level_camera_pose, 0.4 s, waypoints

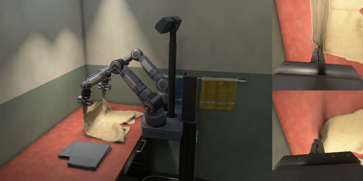R -301 787 2203, -14 99 4, 95 15 -28, 2. L -403 788 1861, -14 99 4, 95 15 -28, 2. Base. Camera 1768, -1 32 95, 100 2 0
R425697801486599504595515472002 L399697715486599504595515472002 B500500500

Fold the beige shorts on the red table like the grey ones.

R437682798484599504595516472001 L412682713484599505595517472001
